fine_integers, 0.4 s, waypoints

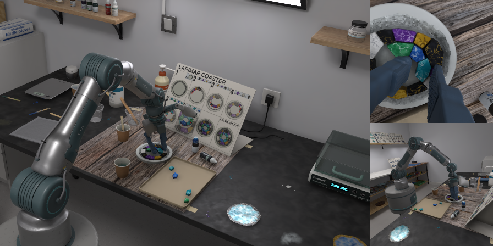R 658 -191 25, 11 -16 -98, 60 -77 20, 30. Base. Camera -878 -606 1034, 85 18 -49, 24 -97 5
65755,-19069,2495,27864,9606,793,2972,0,0,0

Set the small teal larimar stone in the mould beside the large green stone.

65520,-19276,3962,27568,10447,980,3301,4,6,0
